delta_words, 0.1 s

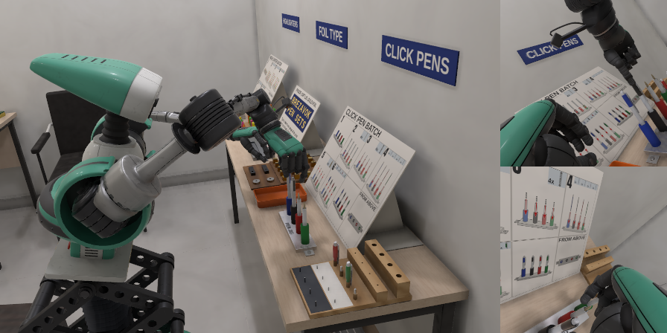R 79 483 1036, 3 100 1, 68 -1 -74, 24, tips 15 20 124, 16 74 125, 7 44 69, -10 40 61, -22 41 54. L 7 507 1246, 51 74 -44, -63 67 39, 8, tips 15 -35 125, 21 -58 125, 4 -59 126, -12 -59 122, -28 -61 110. Base. Camera 1446, -3 40 92, 100 8 0

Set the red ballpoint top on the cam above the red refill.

R right 12 up 23 near 30 tipnear 1 cw 2 open 5t500496500i500503500m500500505r500500503l501497503 L right 0t500500500i500501501m500500500r500500500l500500500 B500500500
